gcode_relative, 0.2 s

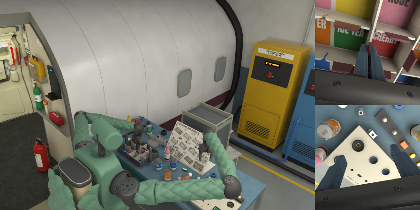R 738 -289 241, 0 0 -100, 87 -49 0, 76. L 610 314 58, 0 0 -100, 1 -100 0, 2. Base. Camera -604 -1103 1447, 63 62 -46, 71 -70 3

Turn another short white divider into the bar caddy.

T2 G91 G1 X0.1 Y0.9 Z-4.8 A0.0 B0.0 C0.0 S0.0
